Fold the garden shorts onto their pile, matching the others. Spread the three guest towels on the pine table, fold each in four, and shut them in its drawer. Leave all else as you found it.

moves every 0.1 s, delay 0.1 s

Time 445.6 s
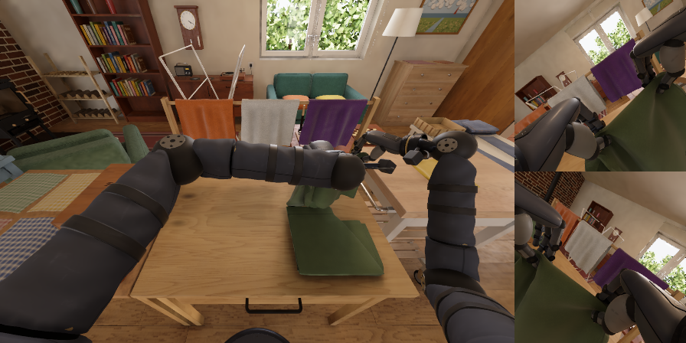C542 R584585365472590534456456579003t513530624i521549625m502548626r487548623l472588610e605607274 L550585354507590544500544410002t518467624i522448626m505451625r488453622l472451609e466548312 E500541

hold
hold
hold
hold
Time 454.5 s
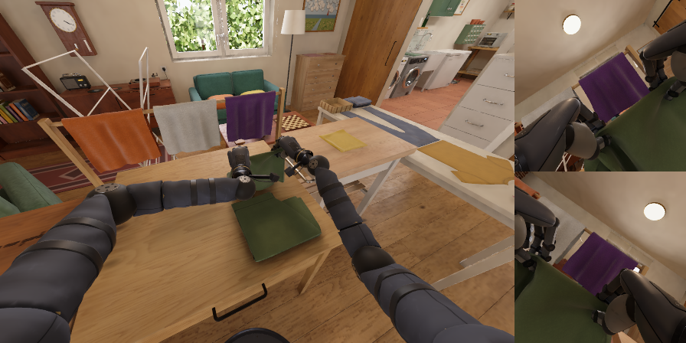C542 R523607399458567561464426557003t512531624i521549625m502549626r487549623l472588610e575615284 L490607385491567574512574434002t518466624i522448626m505450625r488453622l472451609e421578308 E500541

R515517463 L515517463e508514498
R515515463 L516515464e510512499
R515514464 L516514464e511513498
R515514465 L515514464e512514497
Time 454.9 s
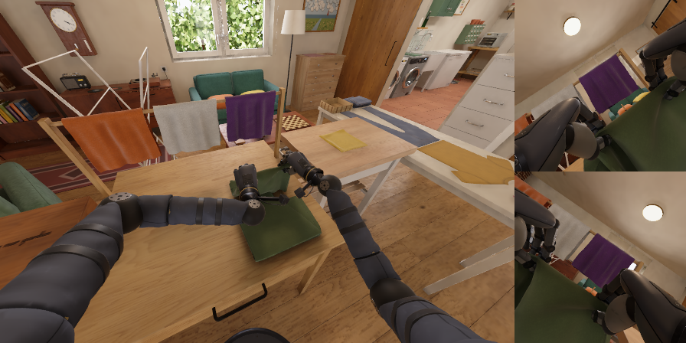C542 R529614383458567561464426557003t512531624i521549625m502549626r487549623l472588610e583623269 L496614369491567574512574434002t518466624i522448626m505450625r488453622l472451609e425584307 E500541

R515515465 L514515465499500500500e513514497
R514515466 L514515466
R513516467499500499500 L514515467498500500500
R513516468498500499500 L513516468e513522491
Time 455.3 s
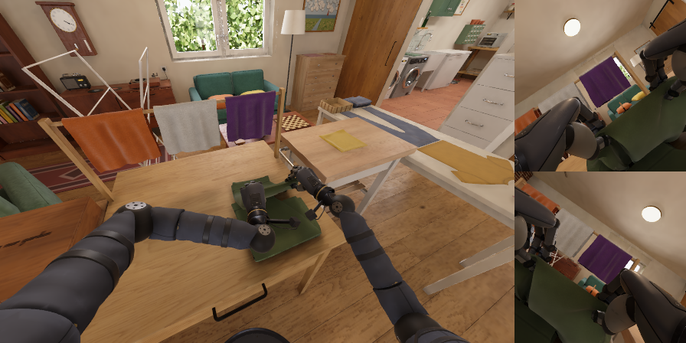C542 R536621368458568561464426557003t512531624i521549625m502549626r487549623l472588610e591626253 L502621354491568573512573433002t518466624i522448626m505450625r488453622l472451609e431591305 E500541

R513516470498499499500 L512516470498500500500e511529485
R512516472498499499500 L512516471498500500500e510534480
R511516473 L512517473498500500500e509534477
R510517475498500499500 L510518475498500500500e509533474
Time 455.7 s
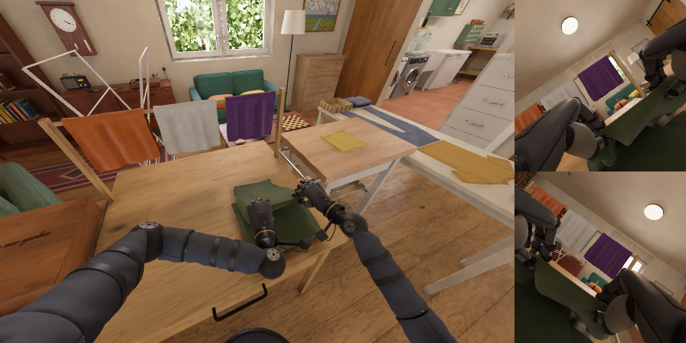C542 R541629355459570559463428559003t512531624i521549625m502549626r487549623l472588610e598625240 L508629341491570571512571431002t518466624i522448626m505450625r488453622l472451609e435605297 E500541

R510518477 L509517477e508531473
R509517478498500499500 L509516478499500499500e508528472
R508516480 L508515480498500499500e507524474
R507513482499500499500e509494484 L508515482498500500500e507520476
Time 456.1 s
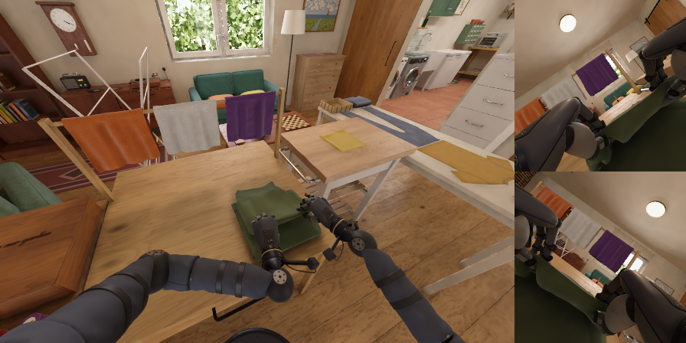C542 R545637345460572557462430561003t512531624i521549625m502549626r487549623l472588610e604622231 L512636332491572569513569429002t518466624i522448626m505450625r488453622l472451609e438617285 E500541

R507513484498500499500e503497484 L507514484498500500500e506518477
R506512485e503497486 L506512484e505516477
R505512486498500499500e505495488 L505511486499500499500t502464482e505515478
R505510488e506495491 L505510488498500499500e504513480
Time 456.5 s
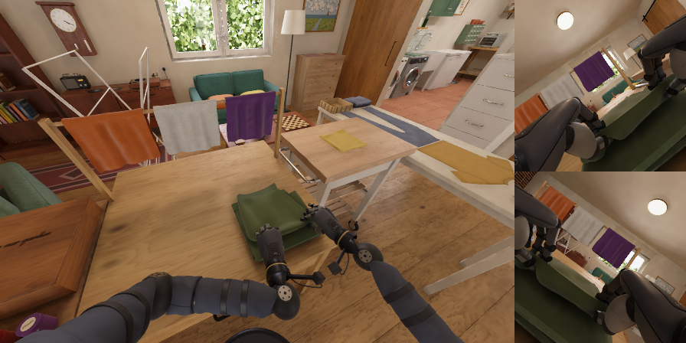C542 R547641339461573556461432562003t512531624i521549625m502549626r487549623l472588610e605621225 L514641325491573567513568428002t518466624i522448626m505450625r488452622l472451609e440623277 E500541

R503505493e504497495 L503506493e502507487
R501502498e501499499
hold
R500501500
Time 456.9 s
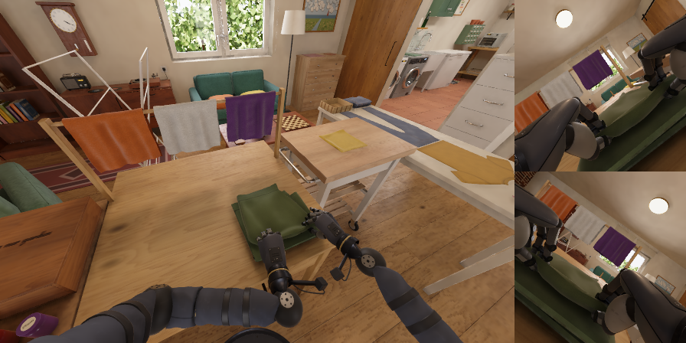C542 R548643337461574555461433563003t512531624i521549625m502549626r487549623l472588610e607619223 L515643323492574567513567427002t518466624i522448626m505450625r488452622l472451609e441627271 E500541

hold
L500501499
R500500498499499500500 L500501497
R500501497499498499500 L500501495499499500500e502505491
R499501495498498499500 L500501492498498500500e504507486
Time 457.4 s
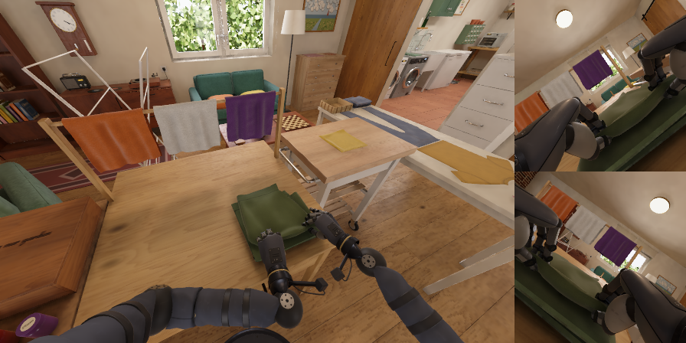C542 R548644336461575554459434563004t513531624i521550625m502549626r487549623l472588610e608619223 L515643322491574566514567427002t518466624i522448626m505450625r488452622l472451609e442627270 E500541

R498501492498497499500 L500501489497497500500e505507485
R498501491498497498500 L500501488497497499500e506507485
R498501492498497498500 L500502488497497499500e505506485
R498501493498497499500 L499502488497497499500e505506485
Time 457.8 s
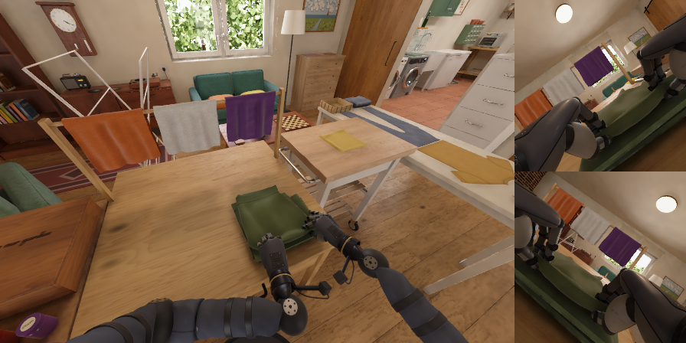C542 R547644333461577550455436563004t513530624i521549625m502549626r487549623l472588610e610617222 L515644318489577563517564425002t518466624i522448626m505450625r488452622l472451609e444630263 E500541

R498502492498497499500 L499502488497497499500e505506485
R499501493498498499500 L500502490498498500500e505505486
R499500496 L500502493498498500500e504504488
R499501498499499500500m503488494
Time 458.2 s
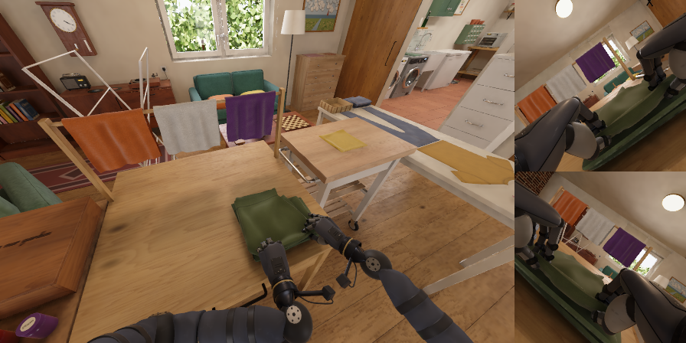C542 R547644330460579547453438563004t513530624i521549625m502548626r487548622l472588610e611616221 L515644314487578561520562424003t518466624i522448626m505450626r487451622l472451609e446632258 E500541

hold
hold
hold
Rt506536484i497479489 Lt502464483
Rt504526490i499490495m499497496r500504500l501500500 Lt500475490i498513494m500501497r499494501l498493502
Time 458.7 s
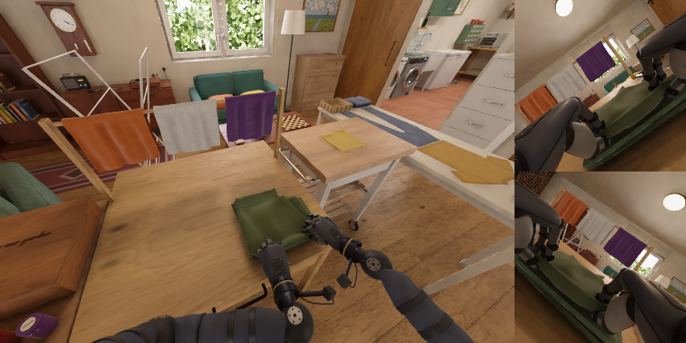C542 R547644330460579547453438563004t514530624i521549625m506549626r487548622l472588610e612615222 L515644314487578561521562424003t518467624i522448626m505450626r487451622l472451609e446633257 E500541

Rt502504498i500510500m498512500r499521502l501494500 Lt498498498i500491500m499486500r499484501l498482502
Rt501488500i500525500m498525500r500523500l500493500 Lt497515500i499480500m499473501r499472501l500475501
Rt501484501i499523500m499522500r500526500l500493499 Lt497521501i499479499m500478500r500478500l502477499
Rt501482501i499521499m500515499r500512498 Lt498521501i499480498m500484500r502490498
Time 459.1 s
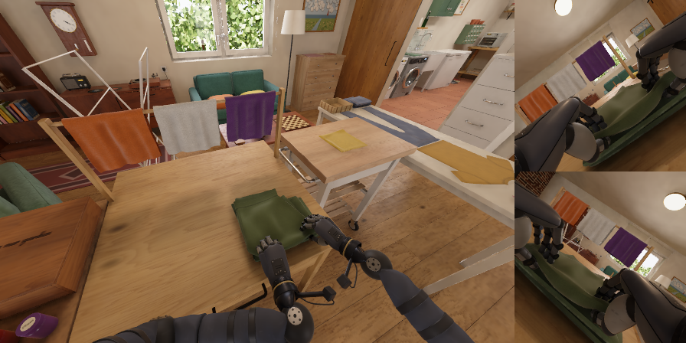C542 R547644330460579547453438563029t515526623i522570626m504570626r487571623l472581610e611616222 L515645314487579560521561424032t515476624i521431626m504427626r486427623l471427610e446633257 E500541

Ri499508499m500508499r501506499 L500500500t500508500i500491499m500496499r501495498
Rt500488501i500502500m500504500r501501499 L500500500t500501500i500498500r501498499
Rt500488501m500502500 Lt500498500
Rt500488501
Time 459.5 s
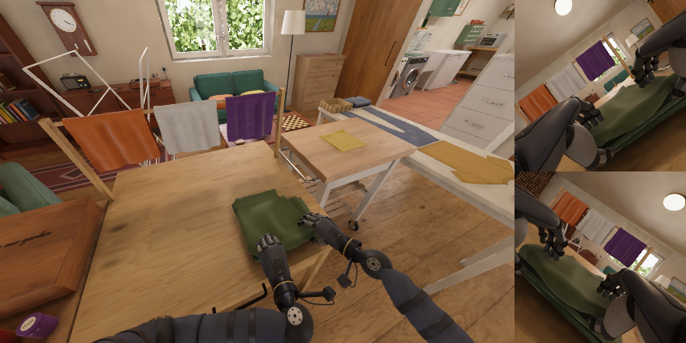C542 R547644330460579547453438563042t516519624i521577625m504577625r488577622l472580609e612615222 L515645314487579560521561424046t515484625i521423626m504423625r488423622l472421610e446633257 E500541

Lt500499500
Rt499488501
Rt499488501
Rt499488501
Rt499488501
R502503498499500498500t498488501 L501500498498500499500e501502494
R503502495497500497500t498487501 L502499495496500499500e503503488
R504500492494500496500 L503497492494500498500e506504484
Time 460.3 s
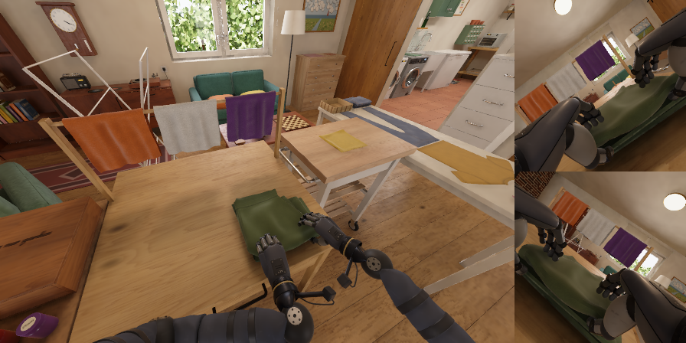C542 R547644329461580546452440564044t516518624i521577625m504577625r488577622l472580609e612615221 L515645313488580558521559422045t515483625i521423626m504423625r488423622l472421610e447633255 E500541

R506497491493500495500t499493500 L503495490492500498500e507503487
R506493492493500494500t501506499 L502493491491500497500
R505491494492500493500t501509499 L501491492490500497500
R504487496492500493500t501508500 L500488493490500497500
